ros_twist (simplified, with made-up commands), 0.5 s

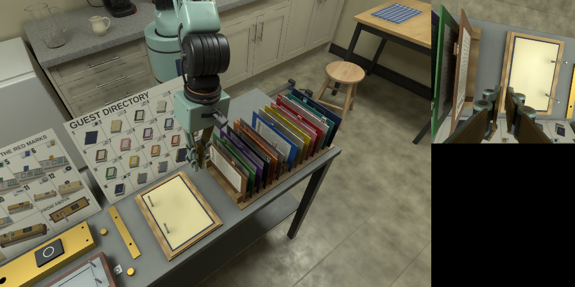R 871 -372 999, 1 -17 -99, 0 -99 17, 10. Base. Camera 1310 -580 1618, -56 36 -74, 57 82 -4

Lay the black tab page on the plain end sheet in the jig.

twist: {linear: {x: 0.019, y: 0.177, z: 0.132}, angular: {x: 0.27, y: 0.00, z: 0.00}}
gripper: {position: 0.010}
cmd_vel: {linear: {x: 0.000, y: 0.000}, angular: {z: 0.000}}
